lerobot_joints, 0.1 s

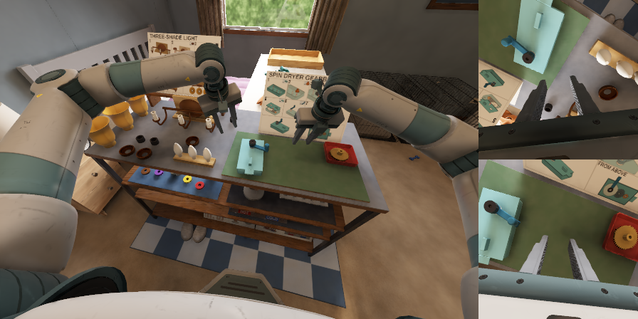R joints 79 39 -69 115 -110 98 63, 628 -170 145, 33 4 -94, 13 -99 0, 42. L joints 93 34 -83 109 -101 89 -74, 640 121 174, 30 -6 -95, -48 85 -21, 48. Torso joints 695. Base. Camera 134 10 562, 66 8 -75, 13 -99 0
{"right_j1.pos": 79.1, "right_j2.pos": 38.7, "right_j3.pos": -69.2, "right_j4.pos": 114.8, "right_j5.pos": -110.0, "right_j6.pos": 97.7, "right_j7.pos": 63.2, "right_grip.pos": 33, "left_j1.pos": 92.7, "left_j2.pos": 34.0, "left_j3.pos": -82.8, "left_j4.pos": 109.2, "left_j5.pos": -101.3, "left_j6.pos": 89.3, "left_j7.pos": -74.3, "left_grip.pos": 38, "t1.pos": 694.9, "forward.pos": 0.0, "left.pos": 0.0, "turn_left.pos": 0.0}

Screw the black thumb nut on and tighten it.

{"done": true}
